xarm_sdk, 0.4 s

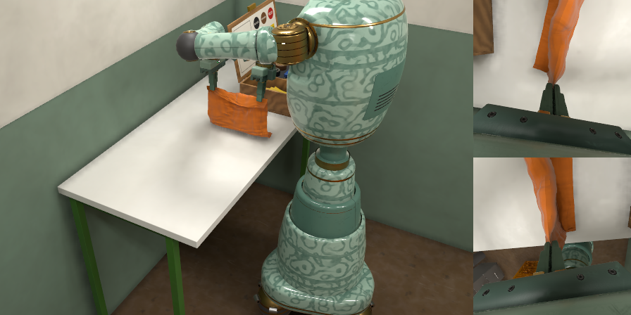R 286 79 176, -7 22 -97, 25 -94 -23, 2. L 477 134 177, -1 2 -100, -26 96 3, 2. Base. Camera -809 1352 1075, 57 -59 -57, -72 -69 0
right.set_servo_cartesian([285.9, 79.0, 175.8, -166.9, 0.4, 15.1])
right.set_gripper_position(16)
left.set_servo_cartesian([476.8, 133.7, 176.7, 178.6, 0.0, -164.8])
left.set_gripper_position(17)
base.move(0.0, 0.0, 0.0)

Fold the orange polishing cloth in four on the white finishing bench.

right.set_servo_cartesian([275.2, 116.7, 135.6, -163.9, 0.3, 14.9])
right.set_gripper_position(0)
left.set_servo_cartesian([465.8, 171.5, 135.4, 176.7, 0.4, -164.8])
left.set_gripper_position(0)
base.move(0.0, 0.1, 0.0)
